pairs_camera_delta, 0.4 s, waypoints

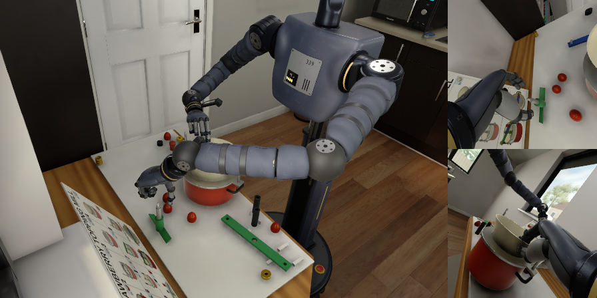R -65 -20 1175, 13 98 -14, 19 -16 -97, 0, tips 14 39 123, 23 51 125, 6 52 125, -10 43 56, -22 42 51. L -187 137 953, -6 81 58, 91 28 -30, 59, tips 15 -10 124, 24 -84 125, 7 -84 125, -10 -40 66, -21 -39 59. Camera 827, 6 -80 -59

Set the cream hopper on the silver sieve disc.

R: position x=+0 y=+3 z=+1 rotation rx=+0.1 ry=+0.1 rz=-0.1 thumb thumb_x=+1 thumb_y=+4 thumb_z=-1 index index_x=-1 index_y=-2 index_z=-1 middle middle_x=+0 middle_y=-2 middle_z=-1 ring ring_x=+0 ring_y=+0 ring_z=+0 little little_x=+1 little_y=-1 little_z=+1 | L: position x=-2 y=+17 z=+11 grip=-10 thumb thumb_x=+0 thumb_y=-4 thumb_z=+0 index index_x=+0 index_y=+5 index_z=+0 middle middle_x=+0 middle_y=+5 middle_z=+0 ring ring_x=+0 ring_y=+0 ring_z=+0 little little_x=+0 little_y=+0 little_z=+0
